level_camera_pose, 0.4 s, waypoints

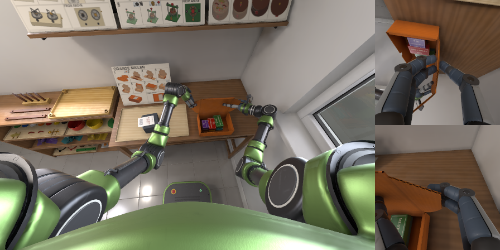R 352 685 582, -14 51 85, 99 0 17, 79, tips 0 -104 126, 12 -8 133, -12 -8 133. L 43 664 547, 53 85 -1, -8 6 99, 2, tips 0 10 146, 12 -10 146, -12 -7 147. Base. Head -2 60. Camera 1665, 0 87 50, 100 0 0
R588671395486551585599500517079t500500500i500500500m500500500 L511666387553585499492506599002t500500500i500500500m500500500 B500500500 E500500

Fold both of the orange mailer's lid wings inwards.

R588671392498546589600499503062t500510509 L512666383546586521450506586000t500475484i500521490m500519488 E499499
